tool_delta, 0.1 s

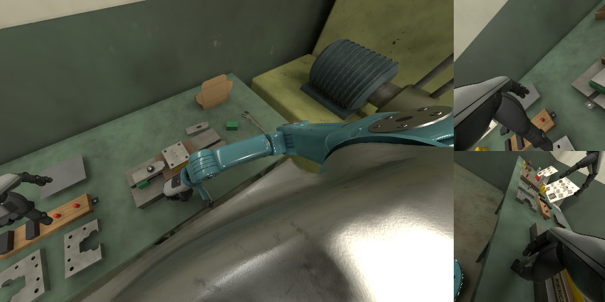R -158 546 139, 1 100 -1, -100 1 -9, 23, tips 15 28 125, 24 66 125, 6 66 125. L -458 390 89, 0 100 0, 55 0 -83, 96, tips 15 12 123, 21 -106 124, 4 -106 125. Base. Head -34 59. Camera 1441, 0 86 51, 100 0 0

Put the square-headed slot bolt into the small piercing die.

R500500503500500500500t500500500i500499500m500500500
